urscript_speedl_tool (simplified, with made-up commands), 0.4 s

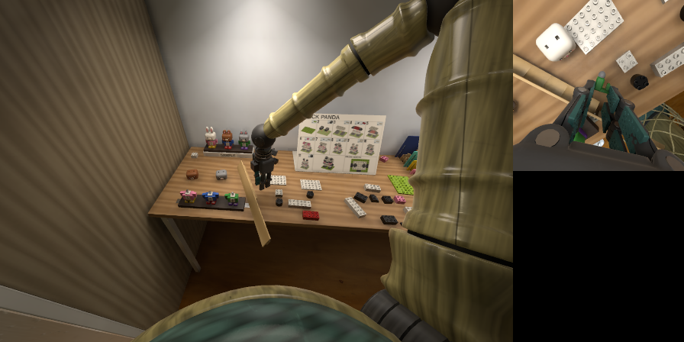R 26 534 530, 1 100 1, 52 0 -86, 23. Base. Head -16 41. Camera 1378, 0 66 75, 100 0 0

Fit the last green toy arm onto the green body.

speedl(in_tool([-0.184, 0.000, -0.097, 0.00, 0.01, -0.91]), a=5)
rq_move(231)
set_base([0.000, 0.000, 0.000])
set_head([0.00, 0.00])
